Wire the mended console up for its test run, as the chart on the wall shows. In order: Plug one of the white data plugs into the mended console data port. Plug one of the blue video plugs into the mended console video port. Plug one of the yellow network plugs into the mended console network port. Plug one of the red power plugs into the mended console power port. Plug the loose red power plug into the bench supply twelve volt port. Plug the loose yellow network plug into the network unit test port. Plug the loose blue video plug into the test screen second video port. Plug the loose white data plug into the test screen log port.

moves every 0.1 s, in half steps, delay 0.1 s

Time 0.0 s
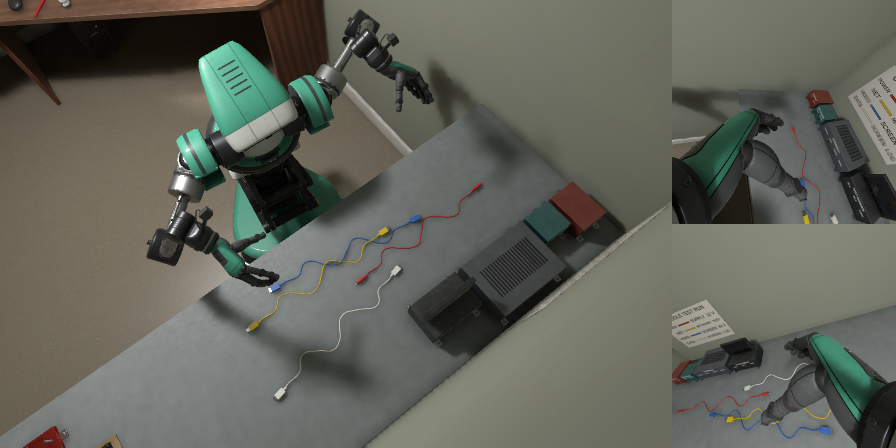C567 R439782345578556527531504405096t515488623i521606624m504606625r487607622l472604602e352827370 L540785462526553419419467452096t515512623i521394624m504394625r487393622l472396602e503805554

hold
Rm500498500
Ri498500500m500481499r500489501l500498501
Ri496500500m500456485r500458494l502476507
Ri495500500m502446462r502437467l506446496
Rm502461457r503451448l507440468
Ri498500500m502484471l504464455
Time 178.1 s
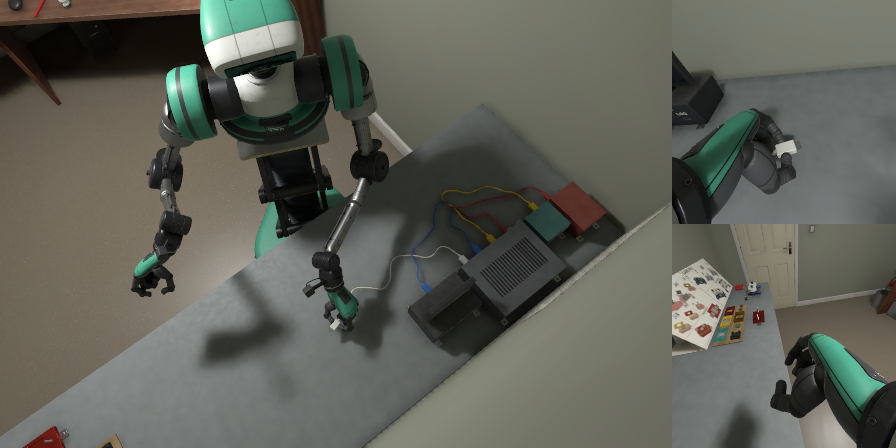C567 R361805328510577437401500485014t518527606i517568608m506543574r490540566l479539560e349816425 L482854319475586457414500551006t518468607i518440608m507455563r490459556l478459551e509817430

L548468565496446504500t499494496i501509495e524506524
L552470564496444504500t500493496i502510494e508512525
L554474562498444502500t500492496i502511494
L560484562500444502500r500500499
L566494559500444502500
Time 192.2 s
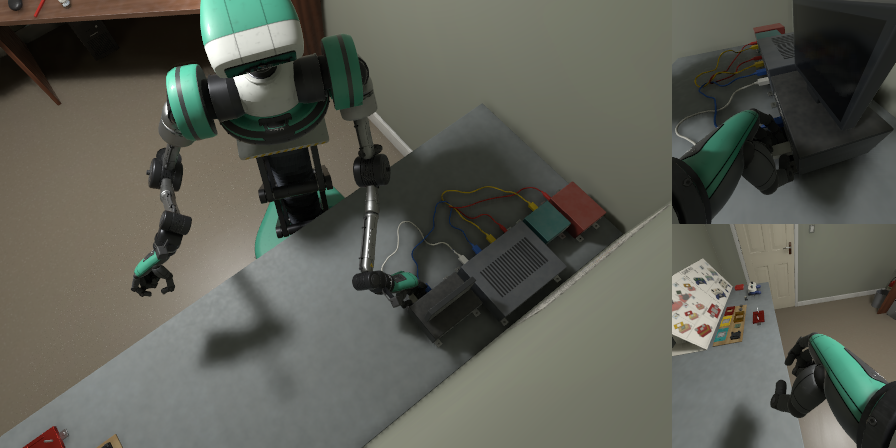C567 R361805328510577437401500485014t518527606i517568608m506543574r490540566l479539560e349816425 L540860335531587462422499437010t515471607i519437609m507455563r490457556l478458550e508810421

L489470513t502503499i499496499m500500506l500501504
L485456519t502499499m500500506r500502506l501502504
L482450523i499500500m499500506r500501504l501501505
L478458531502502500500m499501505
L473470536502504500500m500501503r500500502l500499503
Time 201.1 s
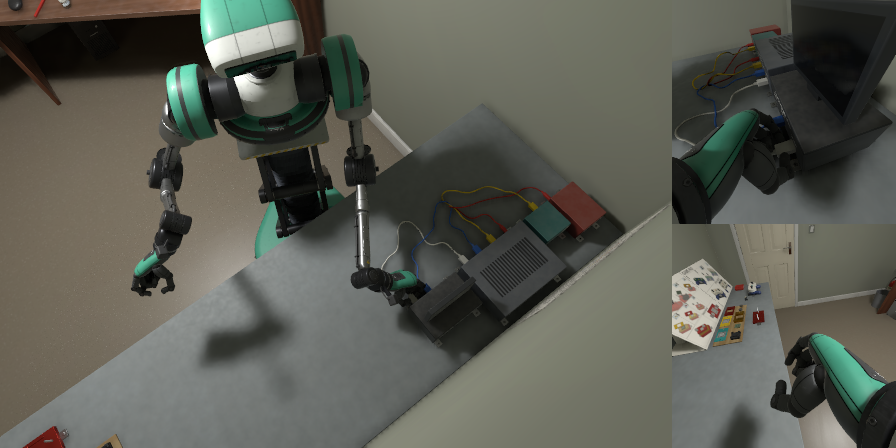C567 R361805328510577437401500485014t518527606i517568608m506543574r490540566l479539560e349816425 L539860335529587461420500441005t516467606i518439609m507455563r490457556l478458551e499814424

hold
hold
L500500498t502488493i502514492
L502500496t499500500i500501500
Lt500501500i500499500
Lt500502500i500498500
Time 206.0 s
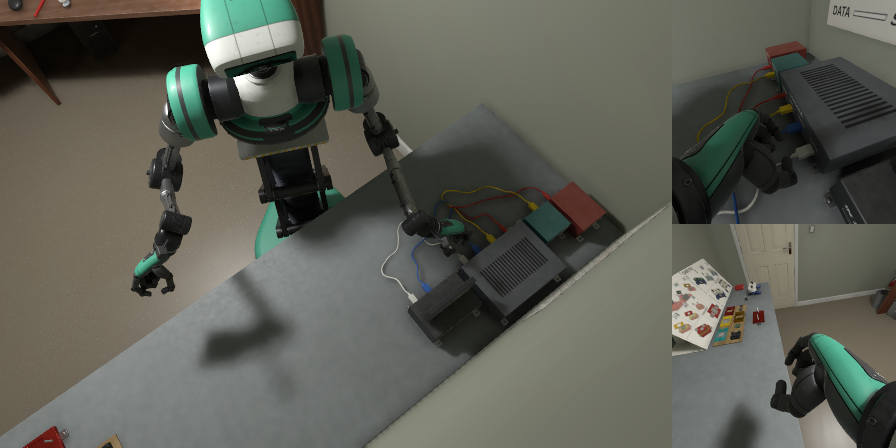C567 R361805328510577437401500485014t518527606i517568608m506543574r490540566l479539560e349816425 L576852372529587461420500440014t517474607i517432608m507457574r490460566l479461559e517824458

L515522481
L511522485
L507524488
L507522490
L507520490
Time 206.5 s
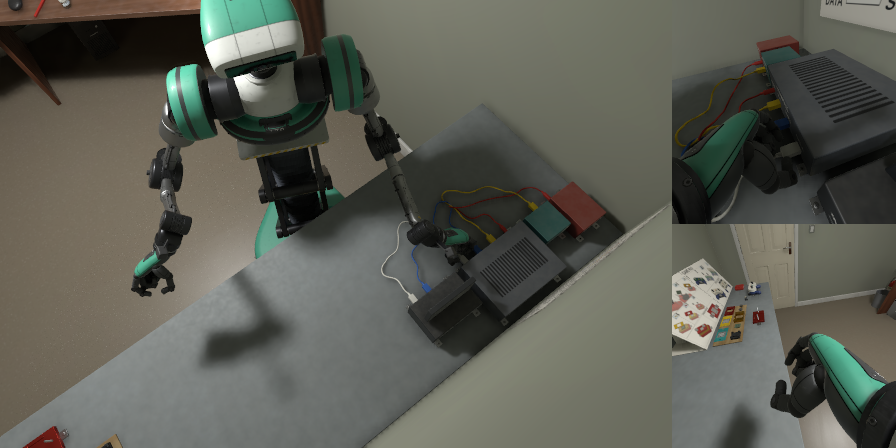C567 R361805328510577437401500485014t518527606i517568608m506543574r490540566l479539560e349816425 L579859367529587461419500441014t517474607i517432608m507457574r490460566l479461559e518822452

L504512494
hold
hold
Lt500495500i500505500
hold
L500502500i501505500
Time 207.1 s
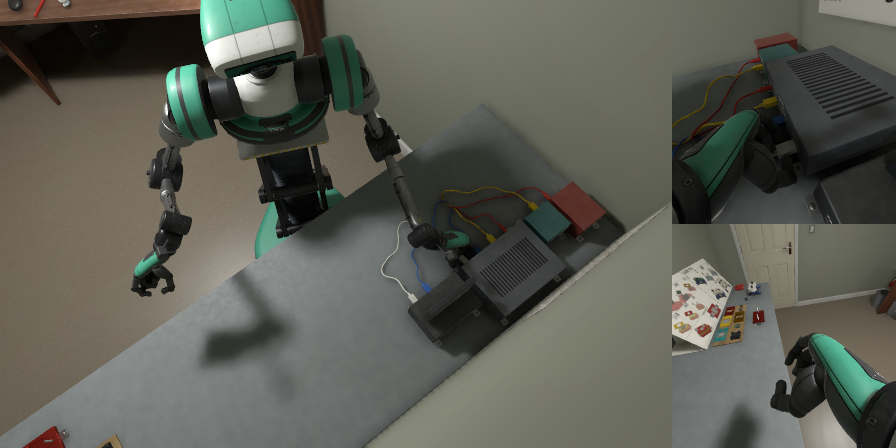C567 R361805328510577437401500485014t518527606i517568608m506543574r490540566l479539560e349816425 L580861367529587461419500441009t517471607i518436608m507457574r490460566l479461559e518822451

Lt500502500i501505500
Li501505500
Li500503500
Lt501491496i501508495m500500499r500500499l500500499
Lt502481491i503515489m500500497r500500497l500500497
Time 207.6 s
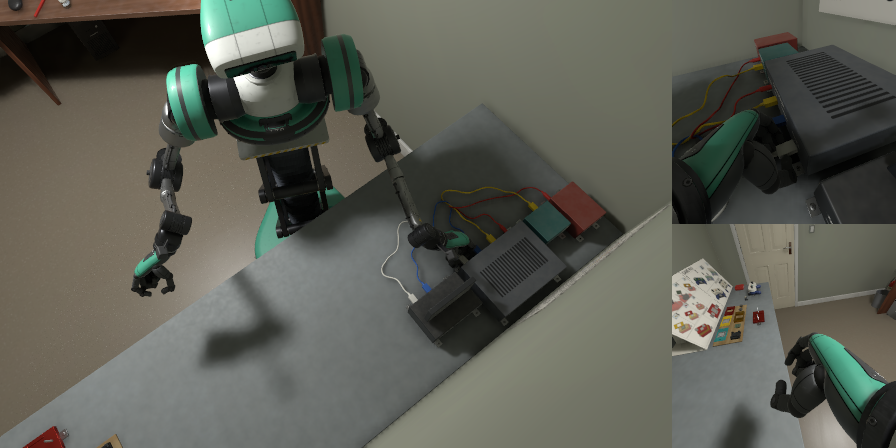C567 R361805328510577437401500485014t518527606i517568608m506543574r490540566l479539560e349816425 L580861367529587461419500441007t517471606i518442608m507457574r490460566l479461559e518822452

Lt503476487i505520485m500500497
L500498500m500500497r500500497l501499497
Lt503476486i505523483m500500497r500500497
Lm500500497l501499498
Lt503476485m500500497r500500497l500500498
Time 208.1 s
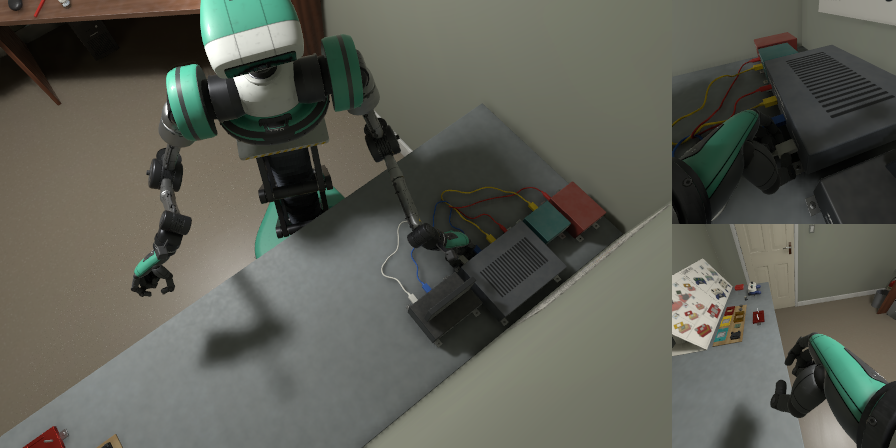C567 R361805328510577437401500485014t518527606i517568608m506543574r490540566l479539560e349816425 L580861366529587461419500441005t518469607i518441608m507457569r490460561l479460555e518822452

hold
Li506524482m500500497r500499497l500500498
L502500498
L504498494
L507498490m500499498r499499499l500499499
L509496487
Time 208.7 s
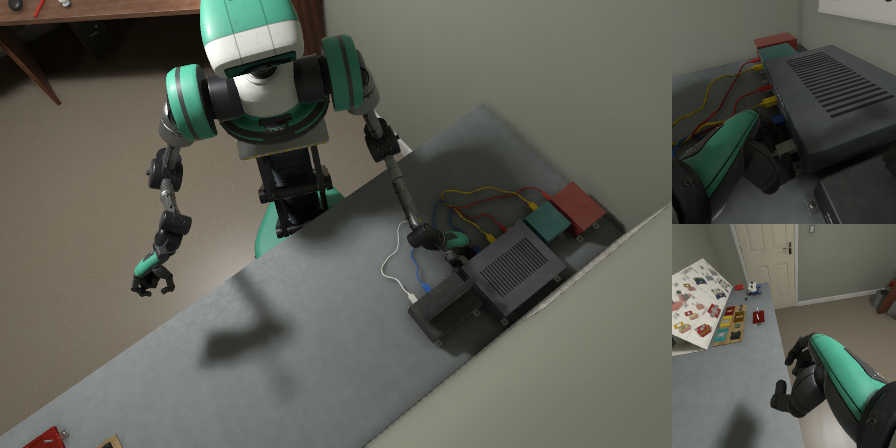C567 R361805328510577437401500485014t518527606i517568608m506543574r490540566l479539560e349816425 L580861366529588461419500441005t517468607i518440609m507457565r491459557l479460552e518822451

L511496485
Lm500499499r500499499l500499499
hold
hold
hold
hold
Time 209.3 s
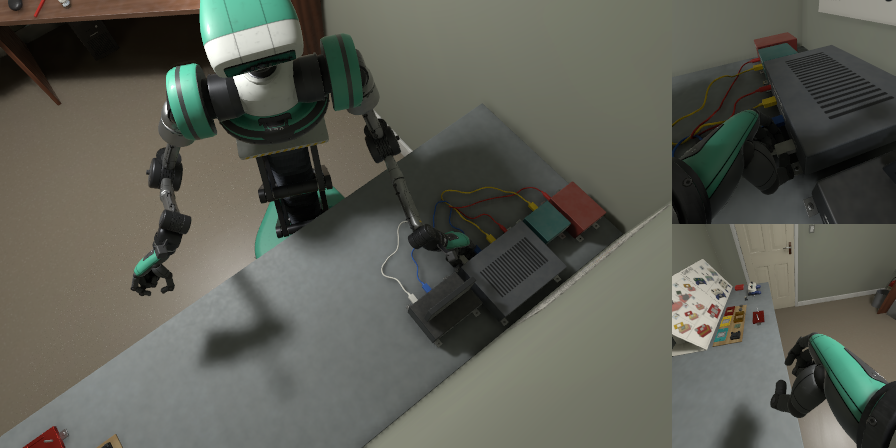C567 R361805328510577437401500485014t518527606i517568608m506543574r490540566l479539560e349816425 L580861366529588462420500441005t516467607i518440609m507455562r490457556l478458551e518822450

hold
L507498486500502500500
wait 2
L505498492
L502498496
L500500500
L498500502
L498500502
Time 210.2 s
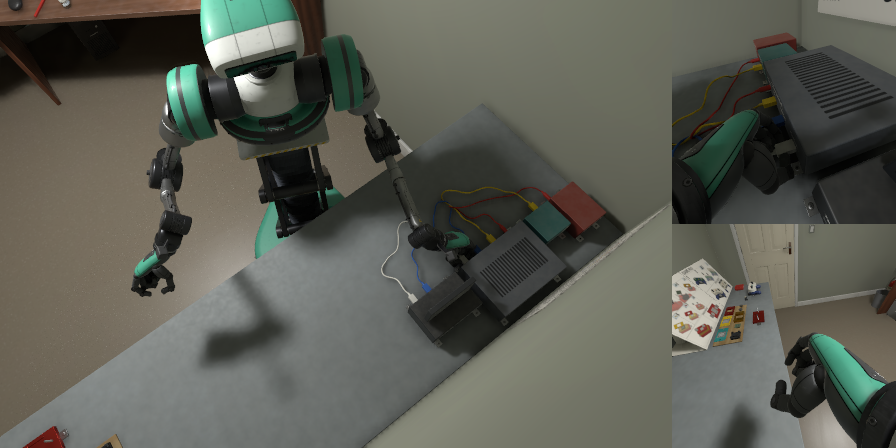C567 R361805328510577437401500485014t518527606i517568608m506543574r490540566l479539560e349816425 L580861366529587461419500441005t516468607i518440609m507455562r490457556l478458551e518822451

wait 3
L500500500t503482490i505519487
L500500498t501493497i502507497e508496499
L502500498t500501500i500499500
Lt500502500
Lt500502500i499498500
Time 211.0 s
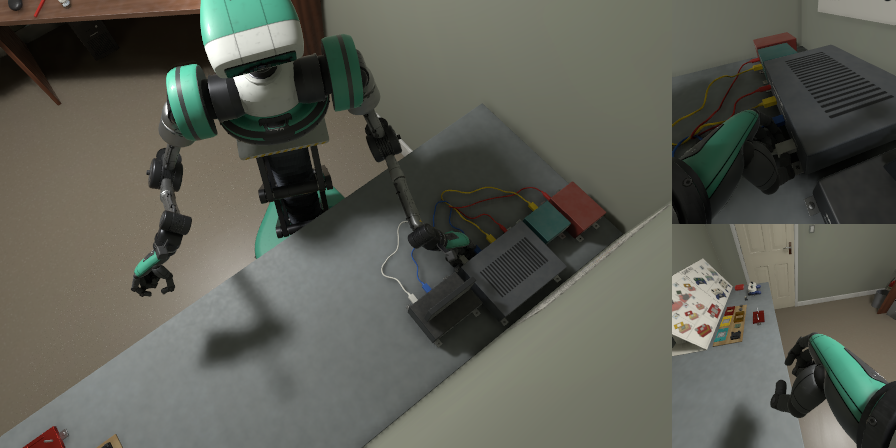C567 R361805328510577437401500485014t518527606i517568608m506543574r490540566l479539560e349816425 L580861366528588461419500441006t517468607i518439609m507455562r490457556l478458551e519822451

L500498500t500503500i499498500
L496484506t500506501i499493499m500501502r500501501l500501501
L489468515m500501506r500503503
L484452523t501502500i500496499r500502506l501502505
L480446529i500500499m500500506l501501503
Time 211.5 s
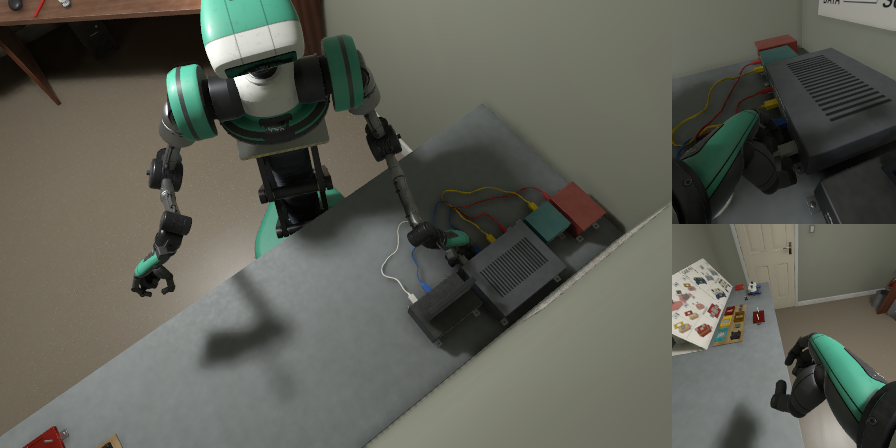C567 R361805328510577437401500485014t518527606i517568608m506543574r490540566l479539560e349816425 L578856368528588461419500441016t517475608i517432608m507456567r490460558l478459552e518822454

L473444536498500498500t500499499m500500506r500500503l501501505
L467448544496500498500r500500502l500501504
L462450554494498496500r500500502l500501504
L458450559492498495500m500500501r500500502l500500502e488508561
L456452561492500495500r500500502e488504563
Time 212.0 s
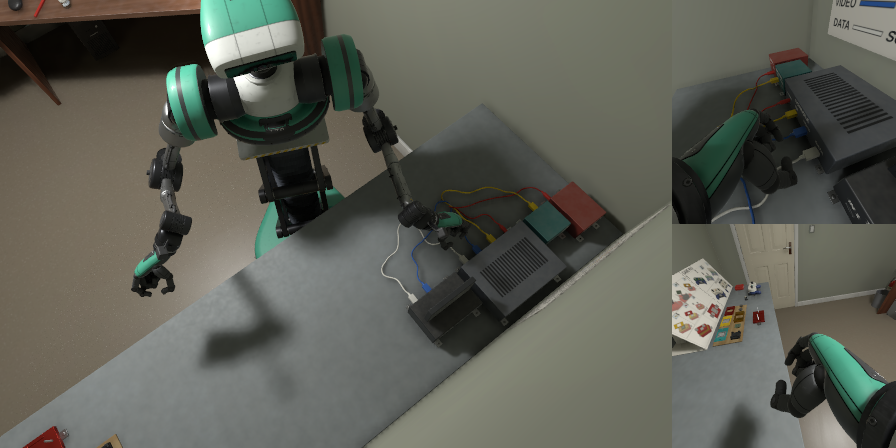C567 R361805328510577437401500485014t518527606i517568608m506543574r490540566l479539560e349816425 L570842379531585458419500441015t517474606i517432608m507456573r490460564l478461559e515825466

L458458555494500496500r500500502e486502557
L469466544496500496500e487500543
L478478531496500496500e492498532
L489488515
hold
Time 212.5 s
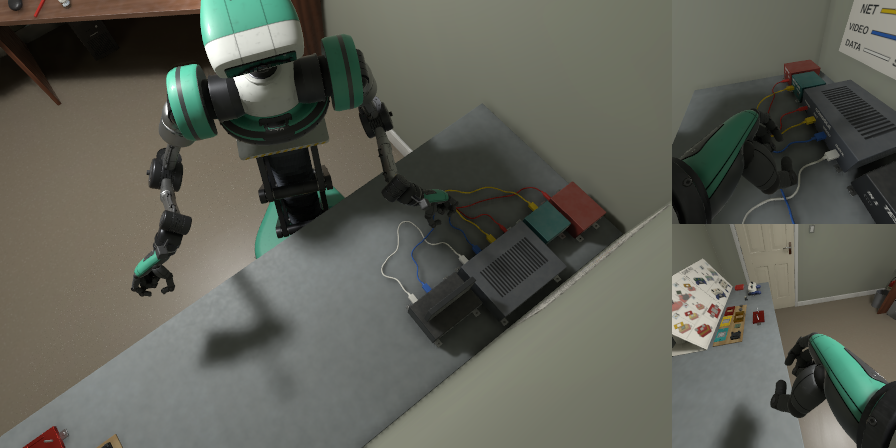C567 R361805328510577437401500485014t518527606i517568608m506543574r490540566l479539560e349816425 L562834390533582454419500441015t517474606i517432608m507456574r490460566l478461559e513825476

hold
hold
hold
hold
hold
